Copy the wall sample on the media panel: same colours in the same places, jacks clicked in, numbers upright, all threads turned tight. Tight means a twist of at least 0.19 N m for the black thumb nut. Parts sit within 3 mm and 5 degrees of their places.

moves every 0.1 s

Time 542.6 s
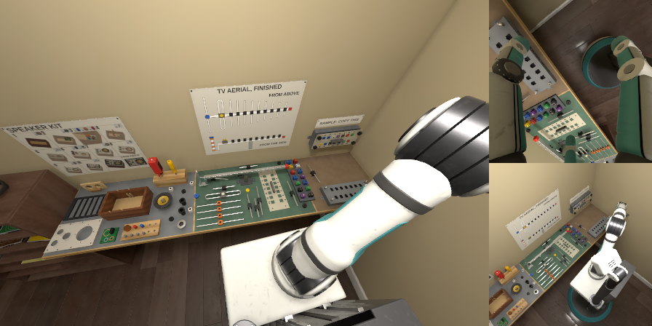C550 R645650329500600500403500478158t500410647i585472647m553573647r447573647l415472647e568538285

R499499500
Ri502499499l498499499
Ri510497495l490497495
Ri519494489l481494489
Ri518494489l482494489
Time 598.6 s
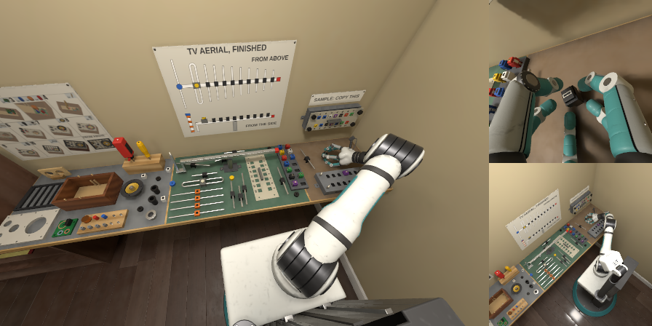C550 R624681415447555565535584458049t500470646i528491646m520527648r479528647l472491646e599583321

R509480488
R506473491m499498500r501499500
R503474494m497492498r504491498
R500479496497500497500m496491498r504489497
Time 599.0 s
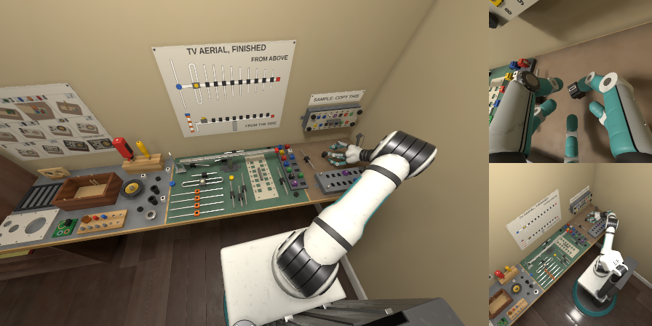C550 R627673411447554565534584458057t500470646i528491646m521533649r478534649l472491646e598577317

R497482495485500488500m497493498
R494484493473499479500
R493485493470499475500
R494487493471500475500
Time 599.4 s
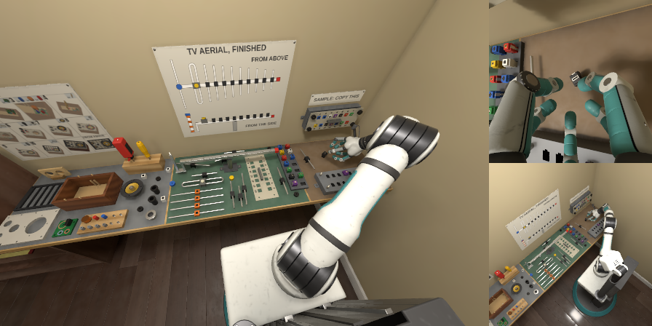C550 R626666408464583543553556436045t500470646i528491646m518525647r482525646l472491646e587564317

R494488493471500476500
R494488494471500476500
R495489495474500478500
R498493497485500487500
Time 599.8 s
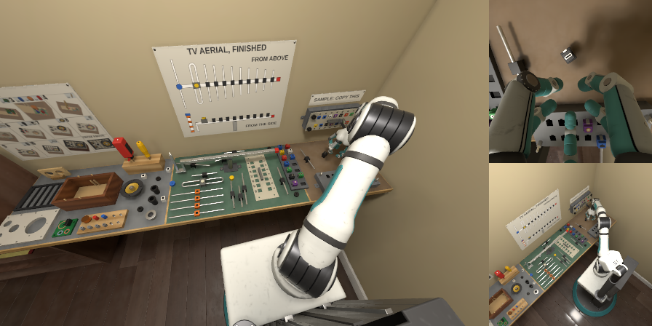C550 R625662405496600505563506423044t500470646i528491646m518524646r482525646l472491646e576561323

R499497498495500495500
hold
R499499499
hold
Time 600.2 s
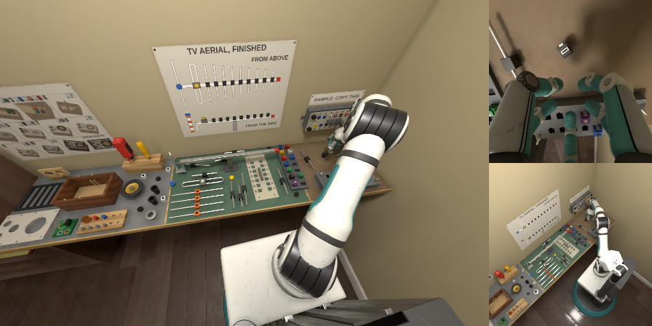C550 R625662404500600500563500423044t500470646i528491646m518524646r482525646l472491646e574562324

hold
hold
R498499499
hold
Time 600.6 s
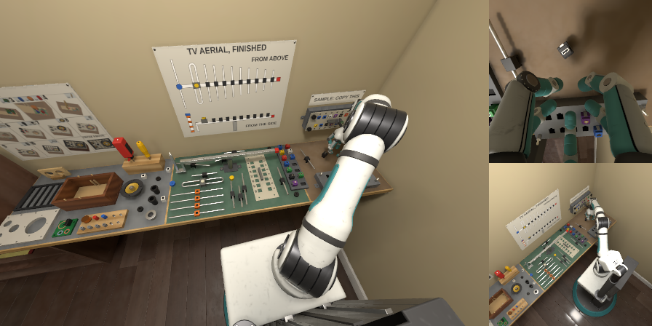C550 R625662404500600500563500423044t500470646i528491646m518524646r482525646l472491646e574562324

R499499499
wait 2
Rt500495502i507497503m503504502r498503502l492498503
Rt500479505i530490506m513517505r488517505l469490506
Rt500460504i556482500m525534504r475534504l443482500
Rt500450499i573476482m530540499r470542499l427476482
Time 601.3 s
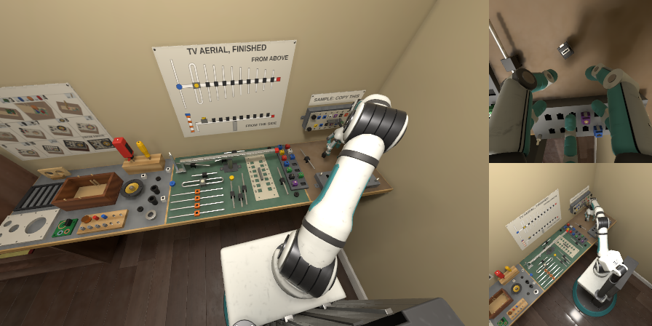C550 R625662404500600500563500423067t500458650i544485652m524533650r476533650l455485652e574562324

Rt500463496i550484483m524533495r476533495l444482478
Rt500477495i527491486
Ri512496491m506509497r494508497l487496490
Ri510497492l494498495
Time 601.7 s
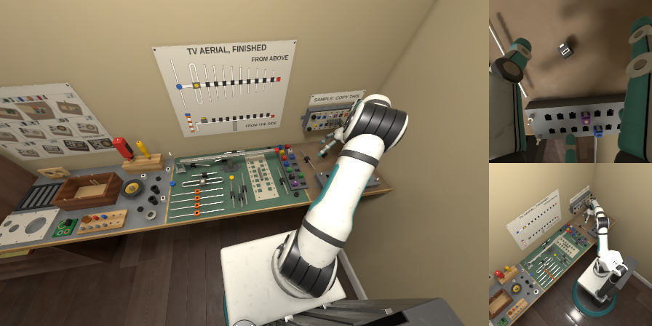C550 R625662404500600500563500423158t500412647i604466636m551570647r449571647l392465633e574562324

hold
Rt500502500
R499499500500496500500t500509500m498497500r503496500
R499500500500491500500t500512500m495494500r505494500
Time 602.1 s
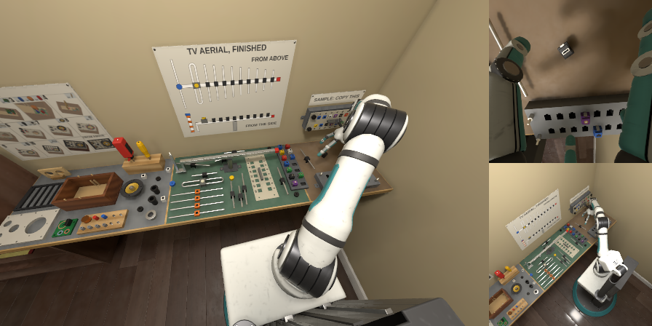C550 R625662404500600500565500424158t500413647i612464630m552572647r448572647l387463629e574562324

R499501501500486500500t500511500m494492500r506492500
R499501501500483500500t500508500m494491500r506492500
R499501501500480500500t500506500m494491500r506491500
R499501502500478500500t500504500m494491500r506491500
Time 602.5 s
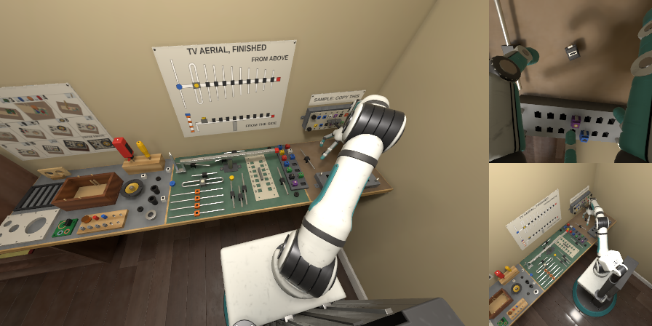C550 R624663405500600500582500443135t500426647i612464630m545561647r455562647l387463629e574563325

R498501502500477500500t500504500m494491500r506491500
R498501502500477500500t500505500m494491500r506491500
R499501502500477500500t500506500m494491500r506491500
R499501502500476500500t500507500m493491500r506491500
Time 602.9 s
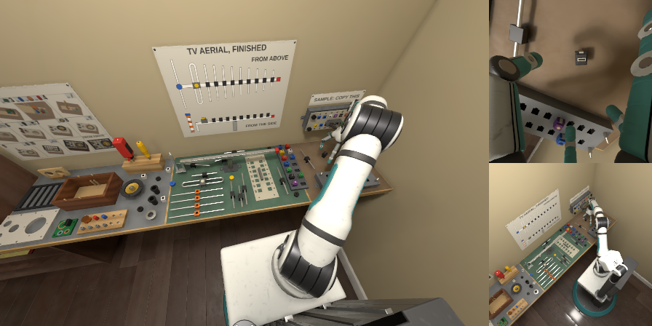C550 R624664407500600499595500470117t500431647i612464630m538552647r462552647l387463629e575564326

R499501502501476500500t500508500m493491500r507491500
R499501502501476500500t500508500m493491500r507491500
R499501501500477500500t500508500m493491500r507491500
R498501502500477500500t500508500m493491500r507491500
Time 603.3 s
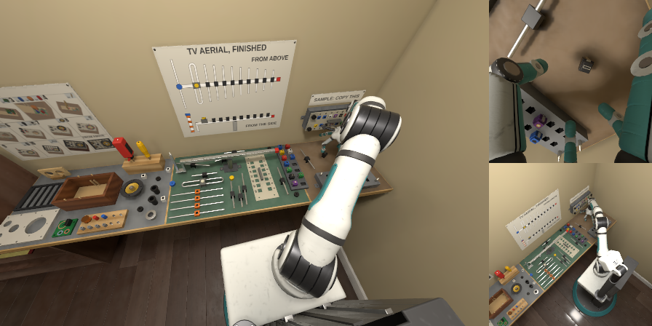C550 R624665408500600500599500510090t500441647i612464630m530541647r470541647l387463629e575565327

R498502502500476500500t500508500m493490500r507490500
R498502502500476500500t500509500m493490500r507490500
R498501502500476500500t500510500m493490500r507490500
R498501502500476500500t500511499m493490499r507490499
